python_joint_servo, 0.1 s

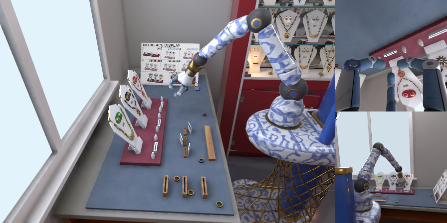R joints 21 30 -6 106 45 18 -99, 593 -217 994, 52 -7 -85, 73 55 40, 29, tips 0 -22 133, 20 11 133, -19 11 133. Torso joints 585. Base. Camera 563 904 1602, 5 -83 -55, -100 -6 -1
arm.servo_j([0.373, 0.532, -0.112, 1.855, 0.790, 0.320, -1.724])
arm.gripper.move(0.029)
arm.move_thumb(0.000, -0.022, 0.133)
arm.move_index(0.020, 0.011, 0.133)
arm.move_middle(-0.019, 0.011, 0.133)
torso.move(0.585)
base.move(0.000, 0.000, 0.000)

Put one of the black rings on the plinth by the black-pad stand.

arm.servo_j([0.220, 0.521, -0.299, 1.914, 0.667, 0.431, -1.475])
arm.move_index(0.019, 0.011, 0.132)
arm.move_middle(-0.019, 0.011, 0.132)
